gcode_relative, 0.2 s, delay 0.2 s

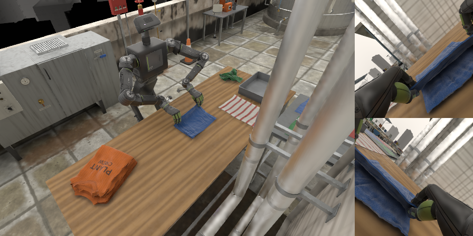R 488 -127 57, 48 -2 -88, 87 16 48, 0, tips 17 40 125, 21 54 126, 5 52 128, -13 47 122, -28 49 110. L 477 121 61, 48 -1 -88, -87 15 -48, 0, tips 15 -41 125, 22 -53 126, 2 -47 126, -12 -46 121, -28 -49 109. Base. Camera 1284 -873 1113, -54 49 -68, 70 71 -4

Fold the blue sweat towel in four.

T1 G91 G1 X-3.8 Y-0.3 Z-8.4
T2 G91 G1 X-6.2 Y0.6 Z-9.5 A0.0 B0.0 C0.0 S0.3
